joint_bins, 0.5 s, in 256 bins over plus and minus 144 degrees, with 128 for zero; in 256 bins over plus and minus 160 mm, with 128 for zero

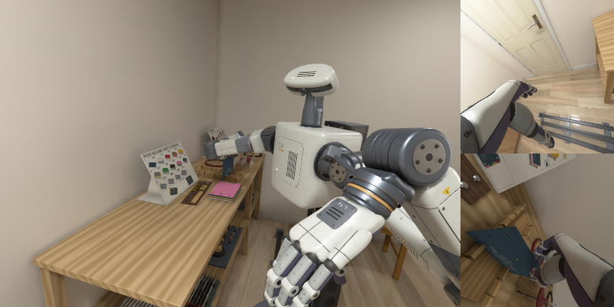R joints 65 42 104 98 153 74 62, 66 -825 161, -37 -44 -82, 77 -64 0, 13, tips 15 33 124, 24 61 126, 6 61 125, -10 40 66, -21 40 59. L joints -3 67 46 123 77 -103 16, 388 463 334, 0 0 -100, -100 0 0, 96, tips 15 12 123, 21 -106 124, 4 -106 125, -13 -107 122, -28 -104 102. Torso joints 690. Base. Camera 592 676 590, -32 -91 -25, -95 32 5

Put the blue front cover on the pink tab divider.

128 128 129 128 128 128 128 0 127 131 128 128 122 128 128 122 128 128 128 128 128 128 128 128 128 128 128 128 128 128 255 128 128 128 128 128 128 128 128 128 128 128 128 128 128 128 128 128 128 128
